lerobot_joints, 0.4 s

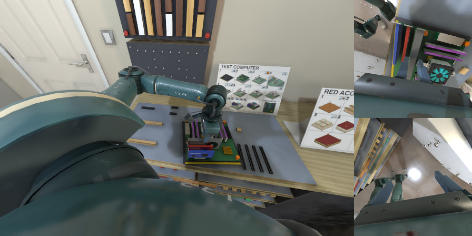R joints 100 83 -93 118 -86 95 -145, 362 -380 216, 0 0 -100, 0 -100 0, 110. L joints 75 52 -83 118 -101 89 21, 392 197 124, 0 0 -100, 70 71 0, 23. Torso joints 434. Base. Head 46 44. Camera 86 59 545, 50 51 -70, 72 -69 0
{"right_j1.pos": 99.6, "right_j2.pos": 83.4, "right_j3.pos": -93.4, "right_j4.pos": 118.0, "right_j5.pos": -86.1, "right_j6.pos": 94.9, "right_j7.pos": -145.2, "right_grip.pos": 100, "left_j1.pos": 74.5, "left_j2.pos": 52.4, "left_j3.pos": -83.0, "left_j4.pos": 118.3, "left_j5.pos": -101.0, "left_j6.pos": 89.5, "left_j7.pos": 20.6, "left_grip.pos": 21, "t1.pos": 434.0, "forward.pos": 0.0, "left.pos": 0.0, "turn_left.pos": 0.0, "pan.pos": 46.1, "tilt.pos": 44.4}

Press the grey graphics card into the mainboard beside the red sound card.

{"right_j1.pos": 99.6, "right_j2.pos": 83.4, "right_j3.pos": -93.4, "right_j4.pos": 118.0, "right_j5.pos": -86.1, "right_j6.pos": 94.8, "right_j7.pos": -145.2, "right_grip.pos": 100, "left_j1.pos": 74.7, "left_j2.pos": 52.3, "left_j3.pos": -82.9, "left_j4.pos": 118.3, "left_j5.pos": -100.6, "left_j6.pos": 90.0, "left_j7.pos": 21.1, "left_grip.pos": 0, "t1.pos": 434.0, "forward.pos": -0.1, "left.pos": 0.0, "turn_left.pos": 0.0, "pan.pos": 46.0, "tilt.pos": 44.4}
